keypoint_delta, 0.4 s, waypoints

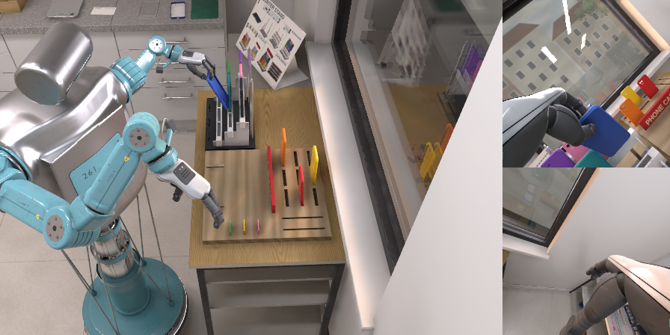R -123 859 646, 0 100 0, 84 0 -54, 96, tips 15 -12 123, 21 106 124, 4 106 125. L -165 1137 1474, 51 86 -7, -85 51 12, 0, tips 17 -42 122, 22 -55 122, 4 -54 123. Base. Camera 1466, 0 75 67, 100 0 0

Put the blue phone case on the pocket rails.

R501500501499500499499500499 L547550522454514482458521485t500495498i499504498m500502499 B499501500
